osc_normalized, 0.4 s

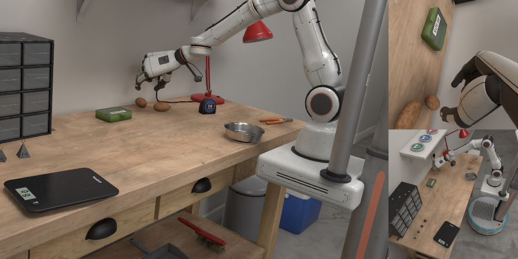R 789 53 101, 62 -32 -72, 46 89 1, 35, tips 22 28 177, 21 105 178, 9 62 105, -14 57 94, -30 56 85. Camera -405 1377 473, 55 -78 -28, -79 -60 12

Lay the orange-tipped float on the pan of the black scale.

[0.112, -0.074, -0.124, -0.035, -0.020, 0.155, 0.50, 0.000, 0.000, 0.000, 0.000, 0.000, 0.000, 0.000, 0.000, 0.000, 0.000, 0.000, 0.000, 0.000, 0.000, 0.000]
